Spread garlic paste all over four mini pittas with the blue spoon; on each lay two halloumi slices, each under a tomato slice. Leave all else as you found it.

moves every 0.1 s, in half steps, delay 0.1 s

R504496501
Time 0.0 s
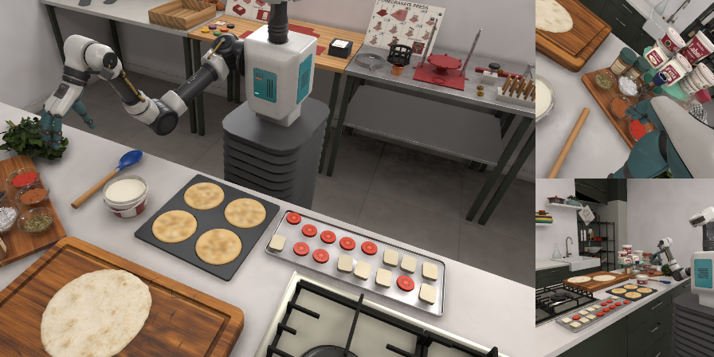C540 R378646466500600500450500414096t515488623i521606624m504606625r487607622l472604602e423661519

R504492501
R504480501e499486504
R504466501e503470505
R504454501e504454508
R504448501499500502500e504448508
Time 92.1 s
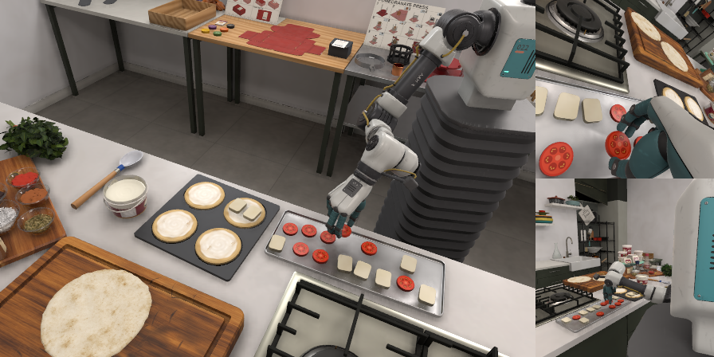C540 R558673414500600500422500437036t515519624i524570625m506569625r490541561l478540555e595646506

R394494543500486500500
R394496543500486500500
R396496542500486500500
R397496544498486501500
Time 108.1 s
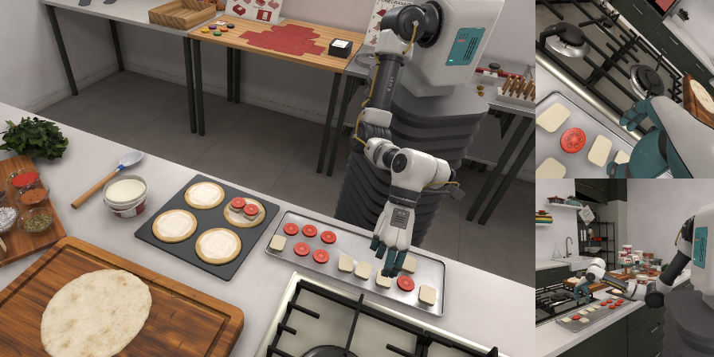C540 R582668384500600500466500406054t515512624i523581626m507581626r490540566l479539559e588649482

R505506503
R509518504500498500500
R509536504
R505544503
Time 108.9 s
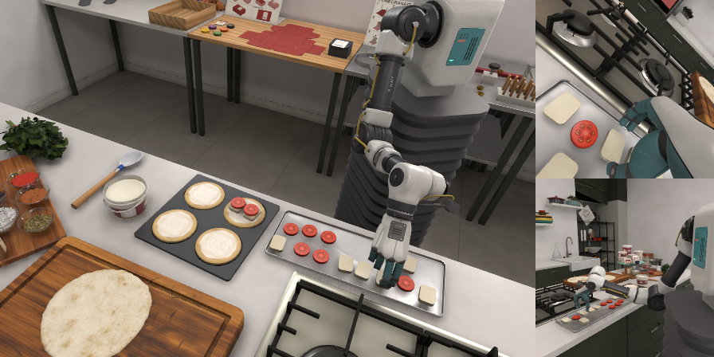C540 R583678385500600500466500406054t515512624i523581626m507581626r490540566l479539559e590651485

R502496501
hold
hold
R501512502
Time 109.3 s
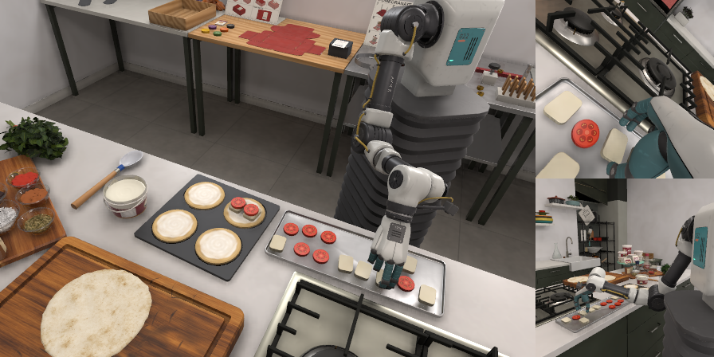C540 R583679385500600500466500406054t515512624i523581626m507581626r490540566l479539559e590651485

R501526502
R501522504
hold
R502498501
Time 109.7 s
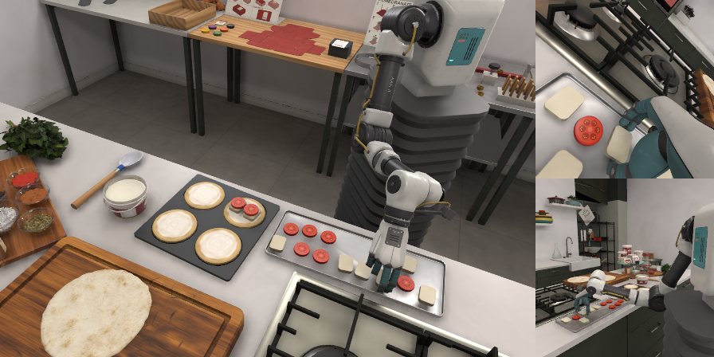C540 R583683385500600500466500406054t515512624i523581626m507581626r490540566l479539559e590652486

hold
hold
Rt500505500i500495500m500494500
hold
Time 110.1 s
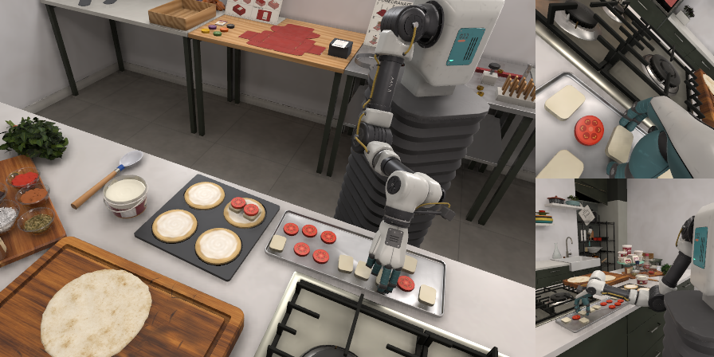C540 R583683385500600500466500406054t515512624i523581626m507581626r490540566l479539559e590652486

Rt500505500i500495500
Rt500499500i500494500m500499500
Rt500499500i500494500
Rt500504499i500498499m500497499
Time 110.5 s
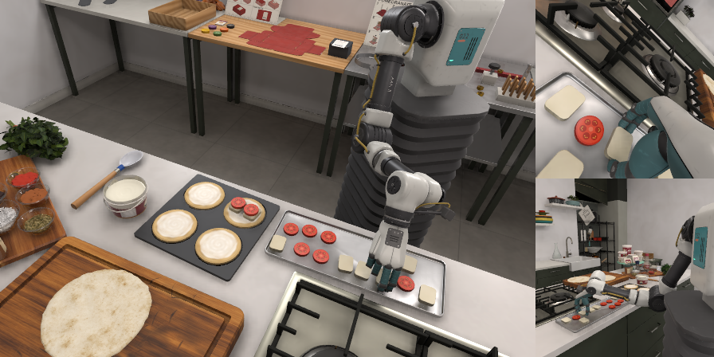C540 R583683385500600500466500406046t515515625i523576626m507576626r490540566l479539559e590652486

R501486502t500507499r500501498l500500498
R501466502m500497499r500500497
R495448504l500500497
R485442506500504500500i500498500r500500497
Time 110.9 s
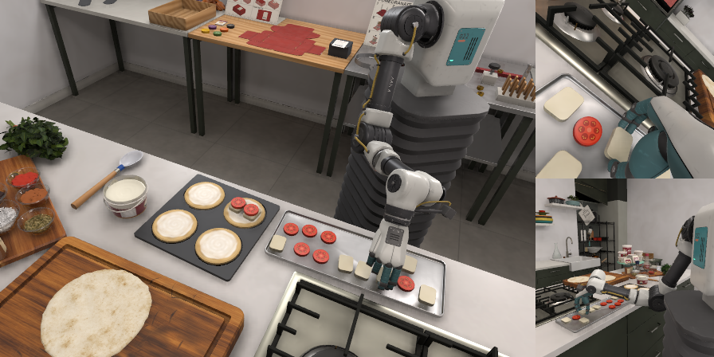C540 R583681385500600500466500406044t515516624i524575625m507575625r490540564l478539558e590652486

R462452513500508500500t501504500l501501498
R435470519500514500500r500501498
R410486526500520500500
R396494530500524500500
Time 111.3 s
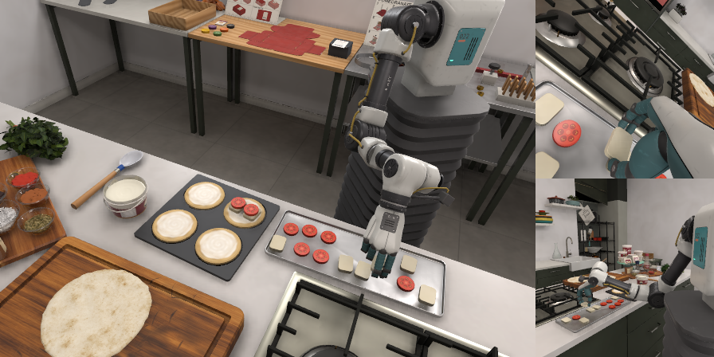C540 R576672386500600500462500408043t515517624i524575625m507574625r490540561l479540555e583650485

R393496533500524500500
R391496534500524500500
R390494532501524502500
R390496532501524502500
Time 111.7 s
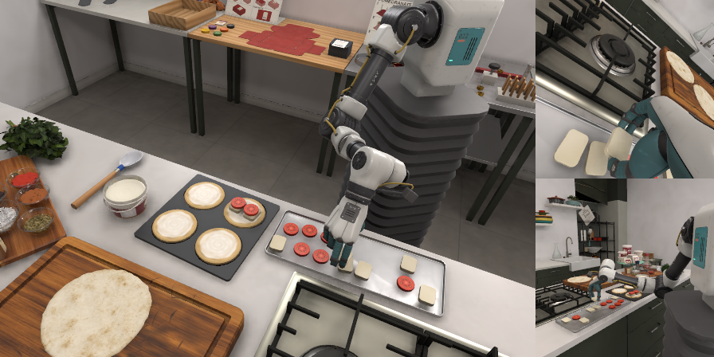C540 R557672392500600500449500414042t516517624i524575625m507574625r490541561l479540555e563644492

R390496532500524500500
R390496532500524500500
R390496530500524500500
R392496529501524502500
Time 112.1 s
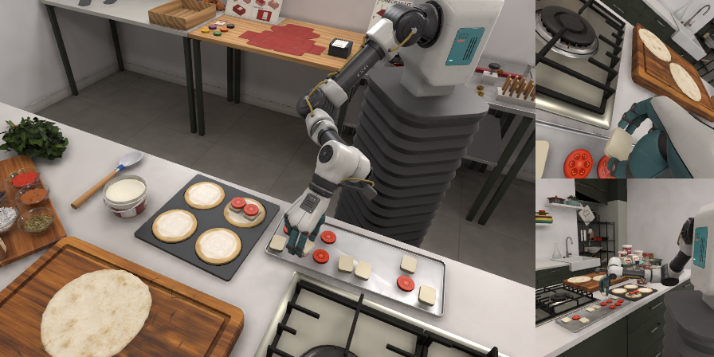C540 R531672398500600500433500425042t516517624i524575625m507574625r490541561l479540555e546633498

R390496532501524502500
R392496531499524502500
R390496532498524501500
R392496531500524500500t499504500i500498500m500497500
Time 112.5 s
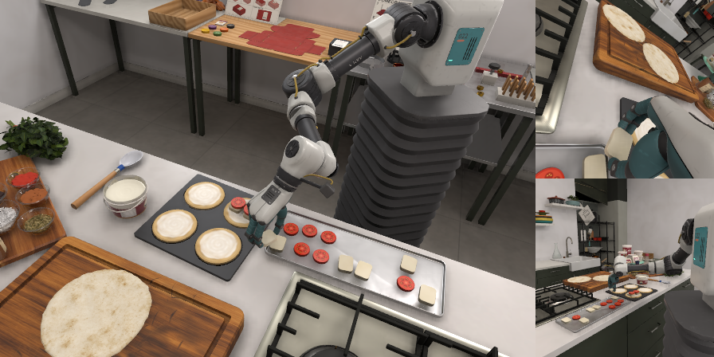C540 R508672404500600500422500438042t516518624i524575625m507574625r490541561l479540555e535621501

R394496530500524500500
R400498529501522502500
R419508523501518502500
R447524517501512502500
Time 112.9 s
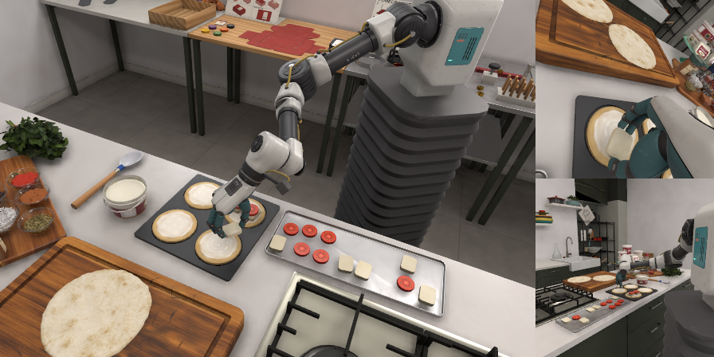C540 R486672410500600500412500452041t515518625i524574625m507574625r490541561l479540555e532614500

R474536512
R493538504501502502500
R502528501
hold
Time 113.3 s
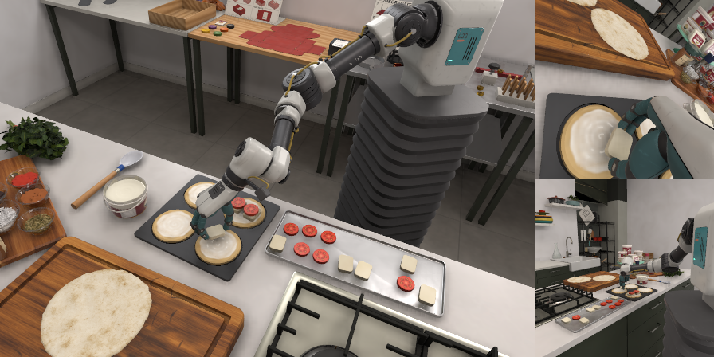C540 R478679412500600501410500457041t515518625i524574625m507573625r490541561l479540555e536620496

hold
R503496503
hold
Rt501505499i500497500m500497499
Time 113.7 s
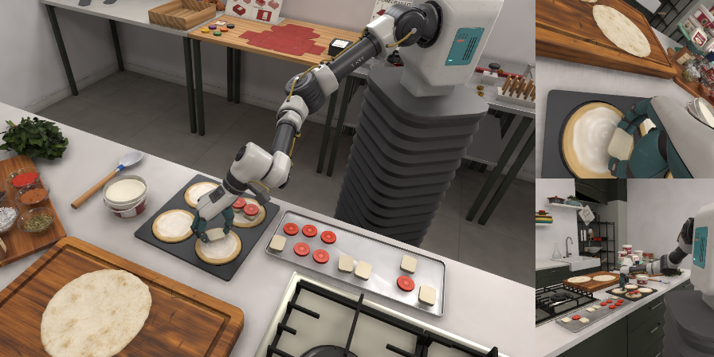C540 R478681412500600501410500457041t515518625i524574625m507573625r490541561l479540555e537621496

hold
R504496501
hold
R505494503
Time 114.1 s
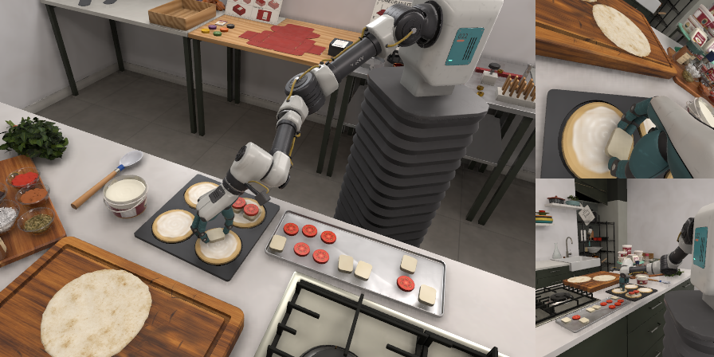C540 R478681412500600501410500457040t515518624i524573626m507573625r490541561l479540555e538621496

hold
hold
hold
Rt500503500i499498500
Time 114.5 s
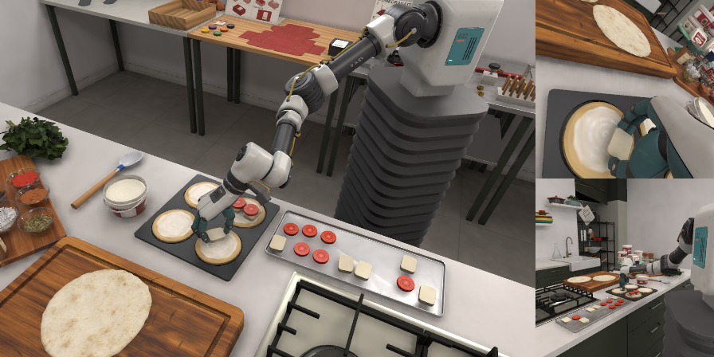C540 R479681412500600501410500457040t515519624i524573626m507573625r490541561l479540555e537621496

R502494501t500501500i500499500m500499500
Rt500499500i500501500m500501500
R502490501t500497500i500504500m500504500
R503474503t500495500i500506500m500506500
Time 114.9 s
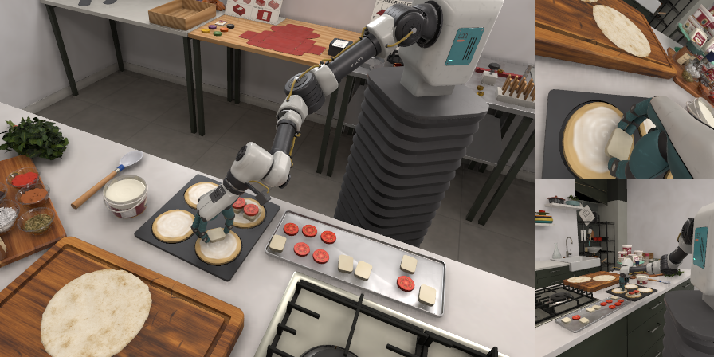C540 R479681412500600501410500457041t515518624i524573626m507573625r490541561l479540555e537621496

R503456503t500494500i500507500m500507500r500500502l500500502
R502438501t500497500
R510432499i500502500
R527438494499496498500r500500502l500500502
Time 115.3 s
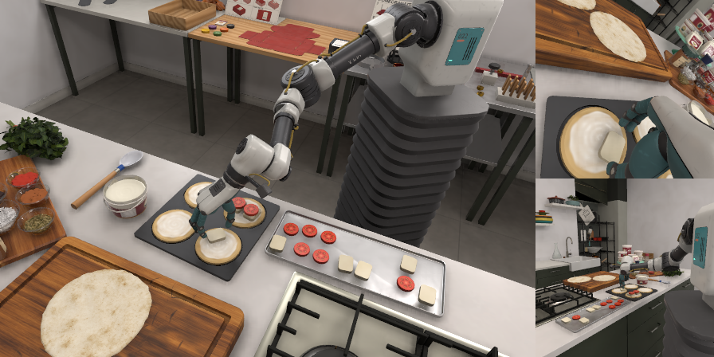C540 R479674412499600500410500457053t515512624i524581626m507580625r490541562l479540556e533616498

R551456489499492498500r500500502
R577474480500488500500r500500502
R600488473500486500500r500500502l500499501
R612496470500484500500
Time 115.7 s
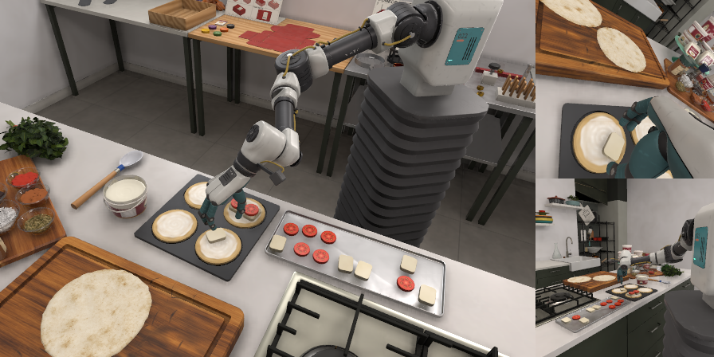C540 R488665409500600500412500453054t515512624i524581626m507581625r490541565l478540558e528608501

R615498467500482500500r500499501
R615496467500482500500l501500501
R615496467500482500500
R613498467500482500500
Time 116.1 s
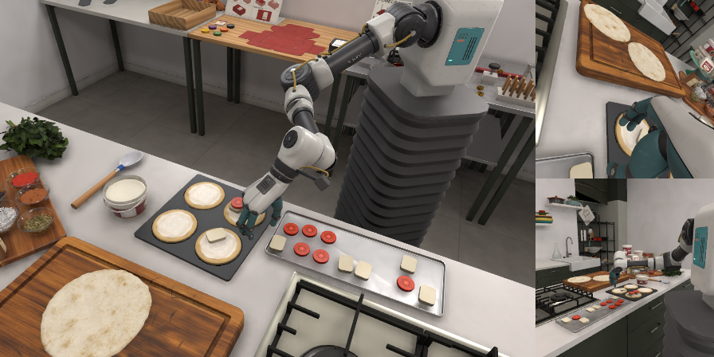C540 R507665404499600500417500444054t515512624i524581626m507581625r490540566l478539559e535619499

R613498467499482498500
R615498467499482498500
R613498467500484500500
R613498467500482500500
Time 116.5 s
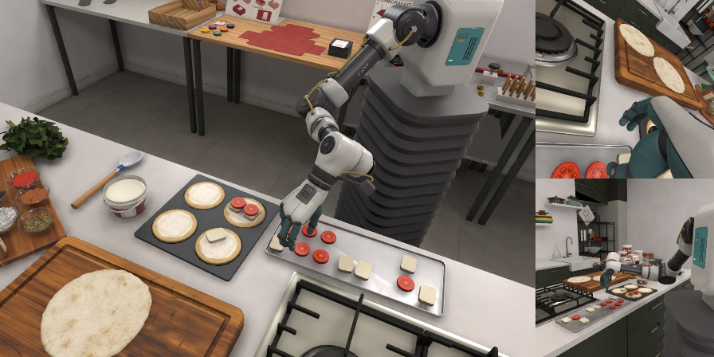C540 R530665397500600500425500434054t515512624i524581626m507581625r490540566l479539560e549634493

R613498467500482500500
R615498467500482500500
R613498467500484500500
R613496467500482500500
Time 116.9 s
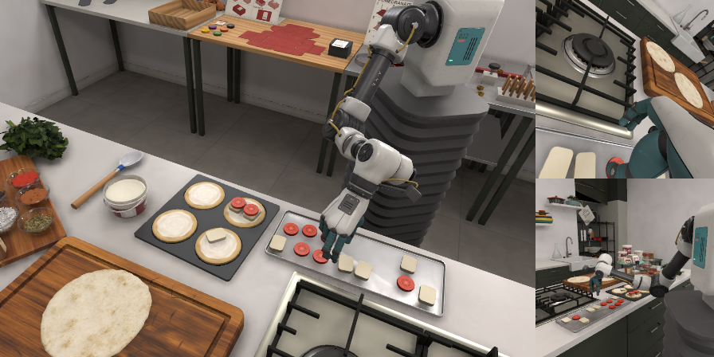C540 R556665389500600500435500424054t515512624i524581626m507581625r490540566l479539560e570644484

R611496468500482500500
R613498467500482500500
R613498467500484500500
R614496469500482500500
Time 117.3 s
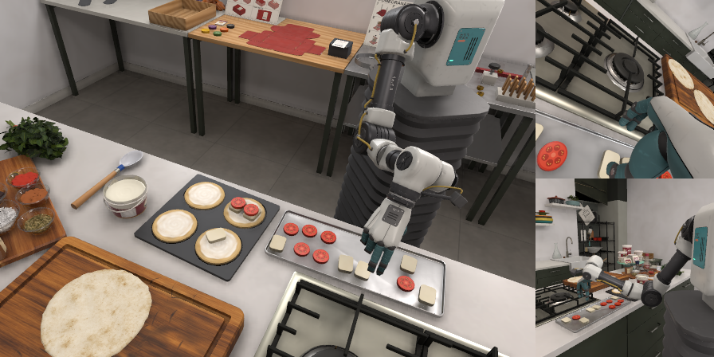C540 R579665382500600500445500417054t515512624i524581626m507581625r490540566l479539560e592647477

R610496470500482500500
R595506475499486498500
R577518480499488498500
R547538489
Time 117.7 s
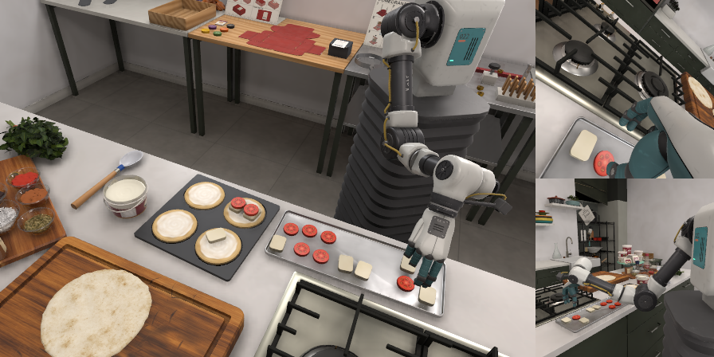C540 R601665376500600500455500411054t515512624i524581626m507581625r490540566l479539560e610645473

R524552495498496501500
R507558502
R503548503
R501526504
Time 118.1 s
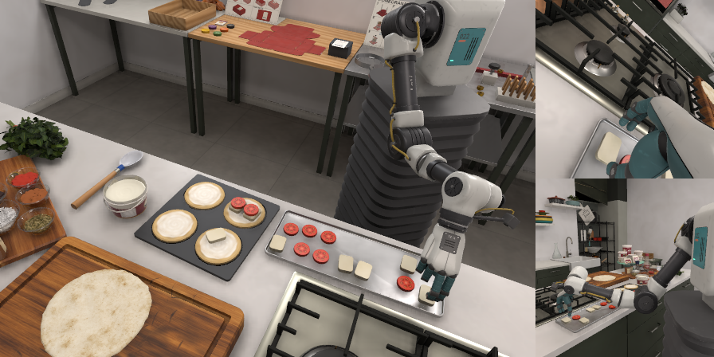C540 R607675374500600500458500409054t515512624i524581626m507581625r490540566l479539560e614645474

hold
hold
hold
R501512502
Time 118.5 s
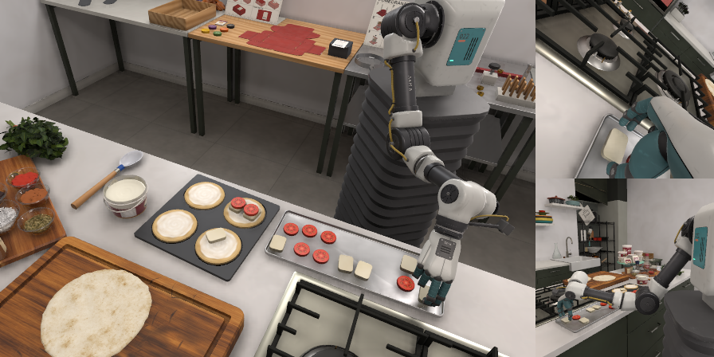C540 R607679374500600500458500409054t515512624i524581626m507581625r490540566l479539560e613646475

R501526502
R501522502
R501506502
hold
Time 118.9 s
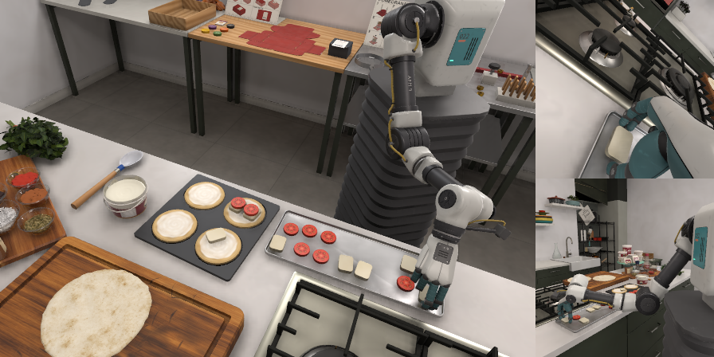C540 R607683374500600500458500409054t515512624i524581626m507581625r490540566l479539560e613646476

hold
hold
hold
hold
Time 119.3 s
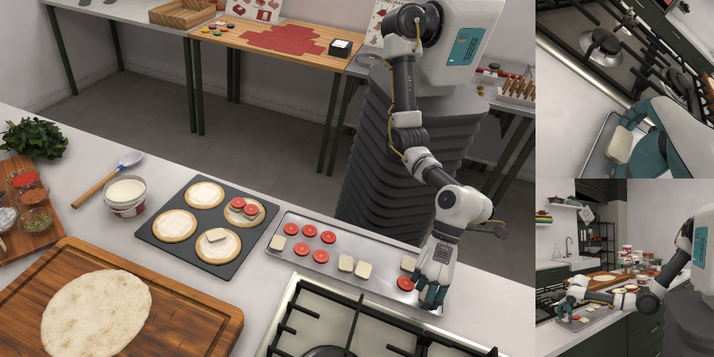C540 R607683374500600500458500409054t515512624i524581626m507581625r490540566l479539560e613647476

hold
Rt500505500i500495500m499495500
hold
Rt500505500i500495500m500495500
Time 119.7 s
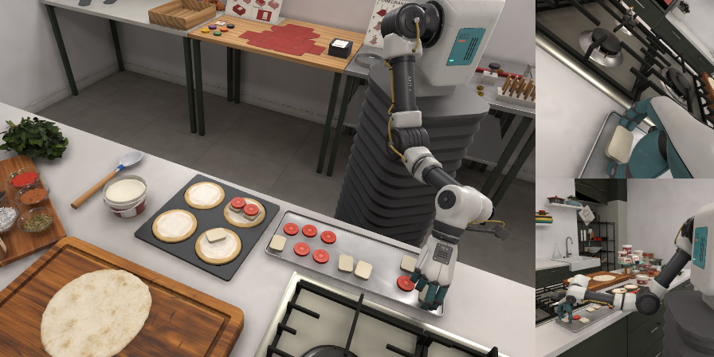C540 R607683374500600500458500409054t515512624i524581626m507581625r490540566l479539560e613647476

Rt499500500i500494500m500495500
Rt500501500i500498500m500499500
Rt500505499i500498499r500501498l500500498
R501486502r500500497
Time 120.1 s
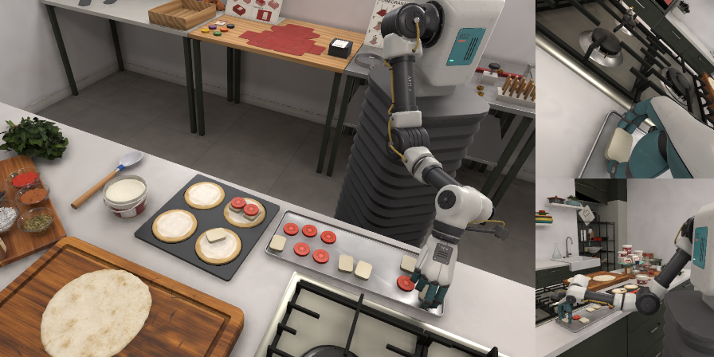C540 R607683374500600500458500409045t515514625i524575626m506575625r490540566l479539560e613647476

R501468502t501506499i500498499m500498499l500500497
R501446502i499497500r500500497
R501432504l500500498
R495430504500502500500t500504500r500501498
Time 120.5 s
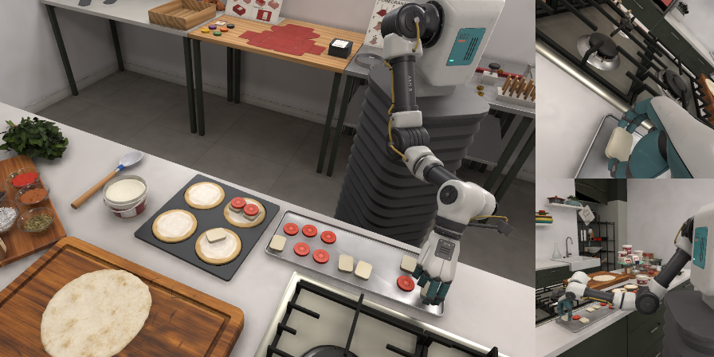C540 R607678374500600500458500409044t515517624i524575625m506576625r490540563l479540557e613646475

R485434506500504500500l500501499
R462450511500506500500
R434472517500510500500
R407488523500516500500
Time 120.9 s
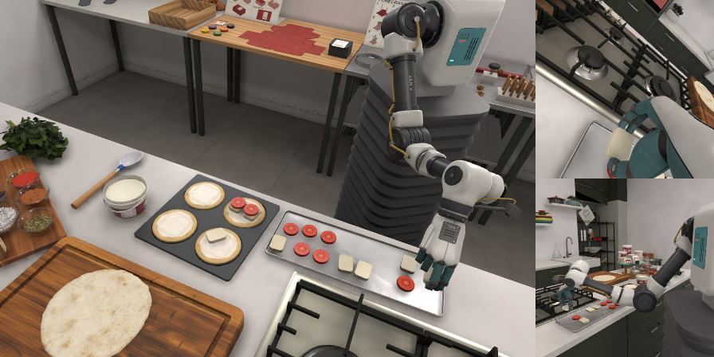C540 R603666375500600500456500410043t515518624i523575626m506575625r490541561l479540555e611645473

R395494526500518500500
R389494528500518500500
R391496527501518502500
R391496527501518502500
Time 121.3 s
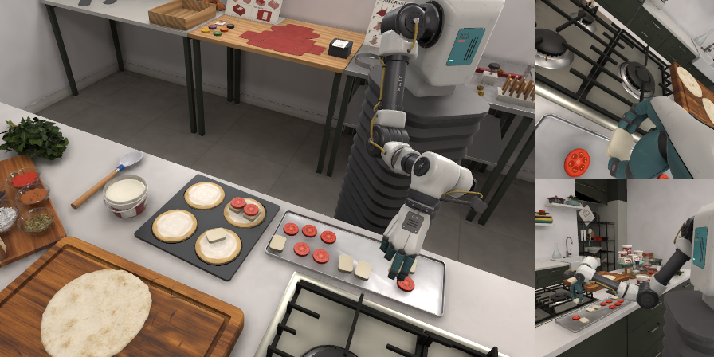C540 R583665379500600500446500416042t515518624i523575626m506575625r490541561l479541555e596646475

R391496525500518500500
R389496528500518500500
R389496528500518500500
R389496528500518500500
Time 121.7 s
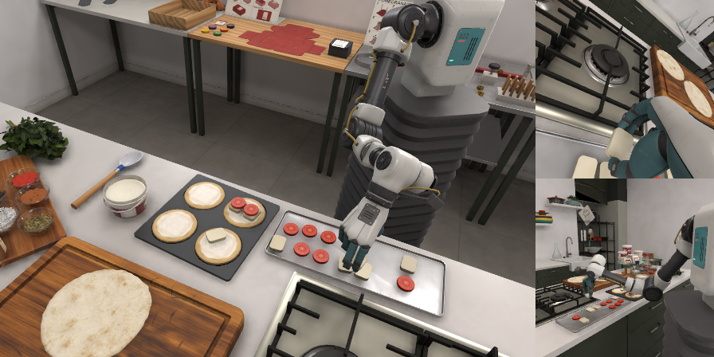C540 R563665383500600500437500422042t515518624i523575626m506575625r490541561l479541555e577644479

R389496528500518500500i500497500m500498500r500500499l500500499
R391496527501518502500
R393494527501518502500
R391494525501518502500
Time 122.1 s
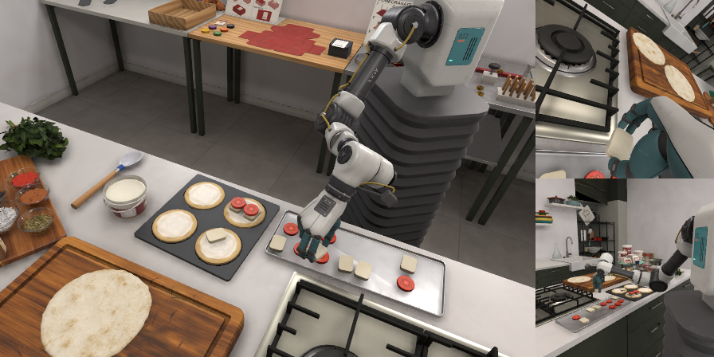C540 R537665389500600500427500432041t515518624i524574626m506575625r490541561l478541555e559638485

R389496526500518500500
R389496528500518500500
R389496528498518501500t500505500m500498500
R393496527499518502500
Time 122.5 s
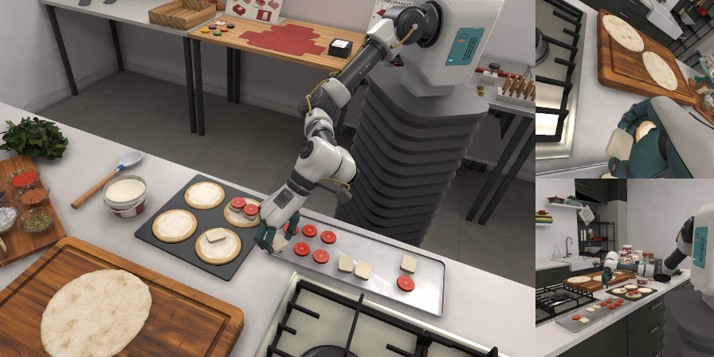C540 R514665394500600501418501442041t515518624i524574626m506574625r490541560l478540555e546628488

R391496527501518502500
R403500524500518500500
R418508519500514500500
R444522514499510502500
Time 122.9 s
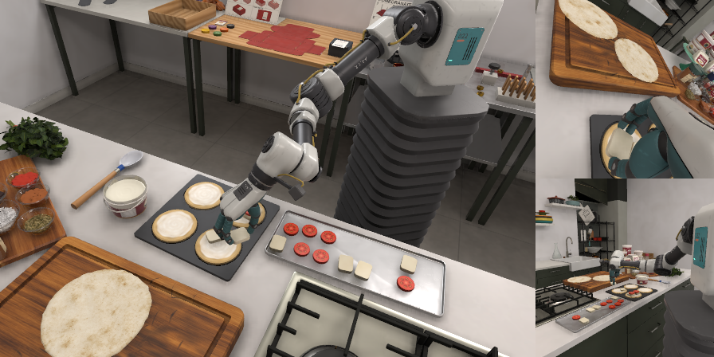C540 R492665399500600500412501453040t515519625i524574626m506574625r490541560l478540555e541621488

R472534510
R491544507
R501544504
R504542501
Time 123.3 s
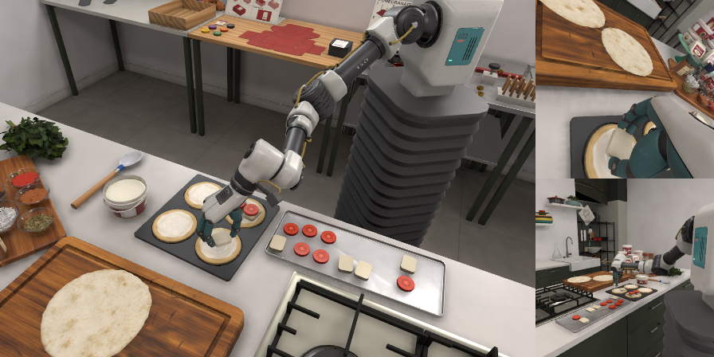C540 R484671401500600500410500457040t515519625i524574626m506574625r490541560l478540555e543622485

R504536501
R503526503
R503510503
hold
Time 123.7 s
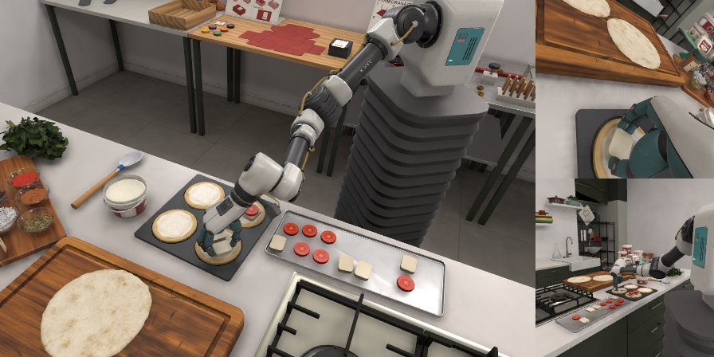C540 R484681401500600500410500457040t515519625i524574626m506574625r490541560l478540555e547625482

hold
hold
hold
Rt500502500i500498500m500499500
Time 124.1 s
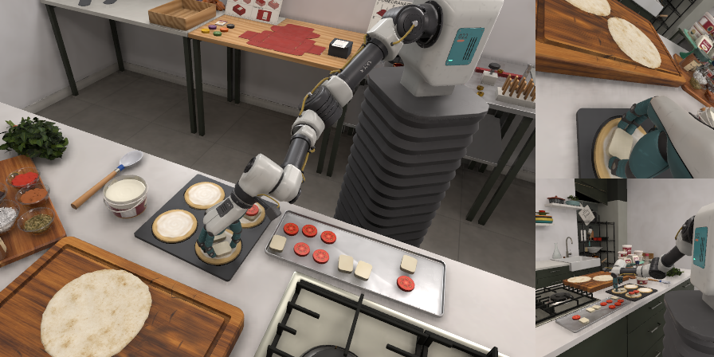C540 R484681401499600500410499457040t515519625i524574626m506574625r490541560l478540555e547625482

R502494501t500499500i500500501m500499500
Rt500498500i500502500m500502500
R503490503t500496500i500505500m500505500
R506474505t500494500i500507499m500507500r500500501l500500501
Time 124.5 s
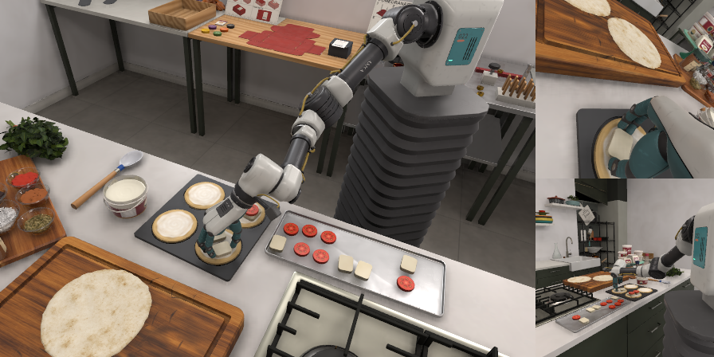C540 R484681400499600500410499457042t515518625i524574626m506575625r490541560l478540555e548625482

R509456504t500495500m500505500r500500502l500500502
R526452503500498500500t500497500m500502500r500501503
R551460502501496498500r500500503l500500502
R582476501502492499500
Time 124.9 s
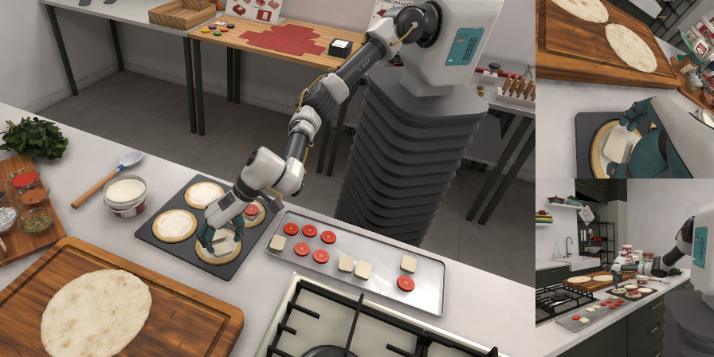C540 R486675400499600500410499456054t515512625i524581626m506581625r490541562l478540556e544624486

R606486501500490500500r500500502l500500502
R619496501500490500500t500501500i500499500r500500502
R623496500499490498500r500499502l501499502
R622498498499488498500
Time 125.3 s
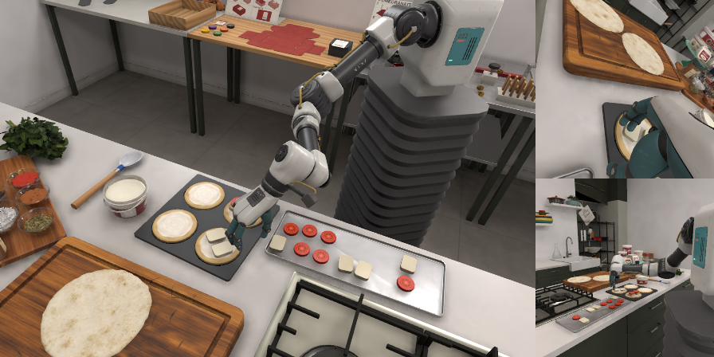C540 R505672401499600500413499451054t515512625i524581625m506581625r490541565l478540558e542627494

R620498499502488499500
R620498499502490499500
R620500497499490498500
R601506498499490498500
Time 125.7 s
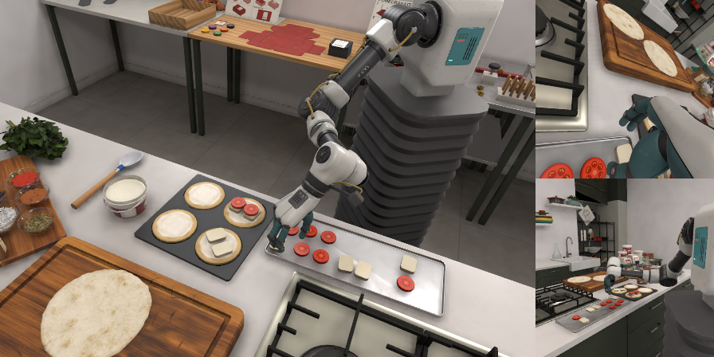C540 R529672401499600500417500445053t515513625i524581625m506581625r490540566l479539560e551636495

R581518500500492500500
R548530501
R523538500502498499500
R506526500
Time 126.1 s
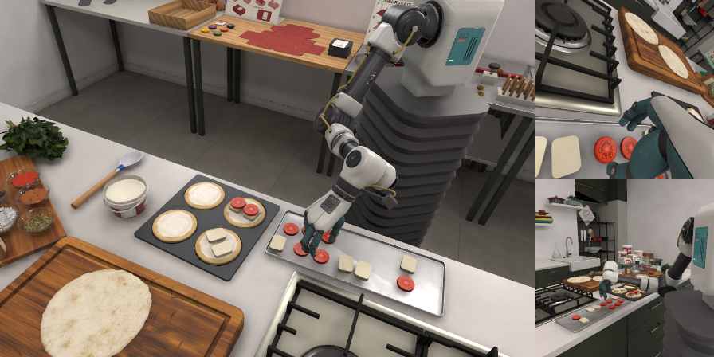C540 R546675400499600500420499440053t515513625i524581625m506581625r490540566l479539560e563645494

hold
hold
hold
R503514503
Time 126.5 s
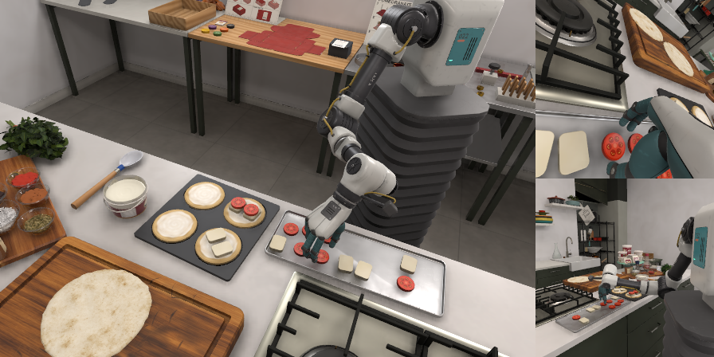C540 R546679400500600501420500440053t515513625i524581625m506581625r490540566l479539560e565646495

R503530503
R503526503
R501508502
hold
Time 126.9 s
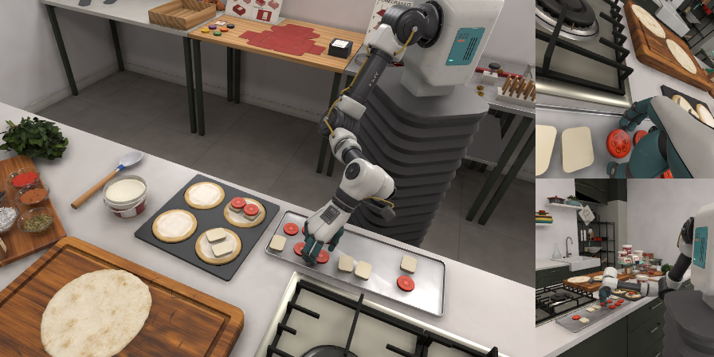C540 R546683400500600501420500440053t515513625i524580625m506581625r490540566l479539560e566647495

hold
Rt500502500i500498500m500498500
Rt500505500i500495500m500495500
hold
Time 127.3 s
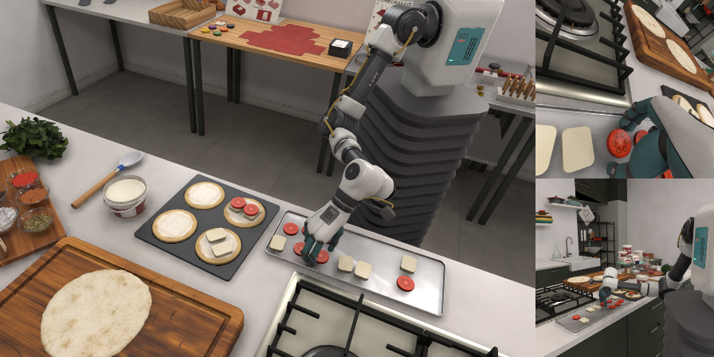C540 R546684400500600500420500440053t515513625i524580625m506581625r490540566l479539560e566647496

Rt500505500i500495500m500495500
Rt500504500i500495500m500495500
Rt500505500i500495500m500495500
Ri500494500m500495500
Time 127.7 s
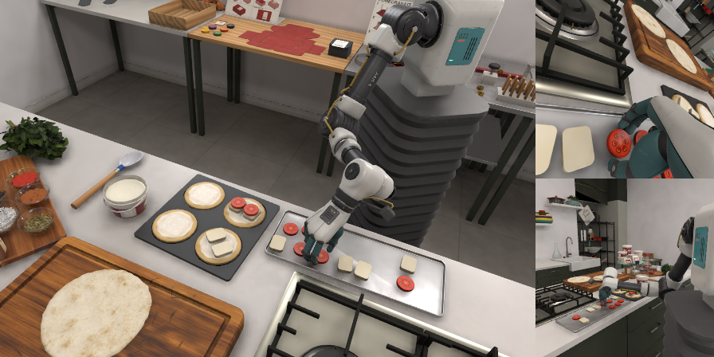C540 R546683400500600500420500440042t515517625i524574626m506574625r490540566l479539560e566647496

Rt500506500i500494500m500495500
Rt500503499i500499499m500499499
Rt500506499i500499499m500499499r500501498l500500498
Rr500500497
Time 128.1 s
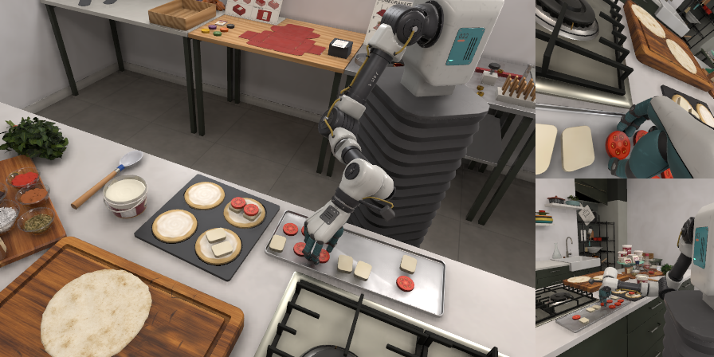C540 R546683400500600500420500440037t515518625i524571626m506570626r490540566l479539560e566647496

R502484499t501507499i500497500m500497500l500500497
R502464499r500500497
R494444502498500501500
R483438505
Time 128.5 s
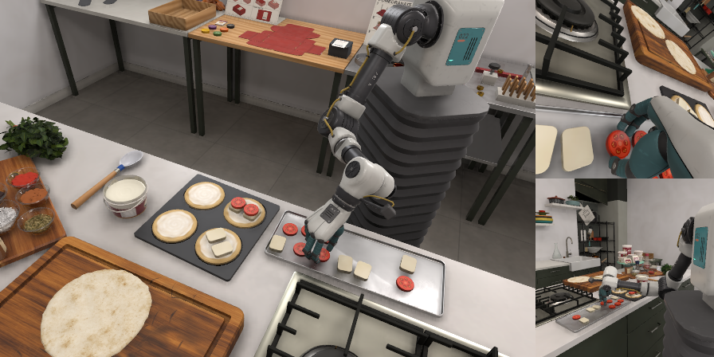C540 R546681400500600501420500440036t515520624i524571625m506571626r491540563l479540557e565647495

R455452511500504500500t500505499i499497499m500497499r499501498l500501499
R427474515500508500500
R404488519500508500500
R392494521500508500500
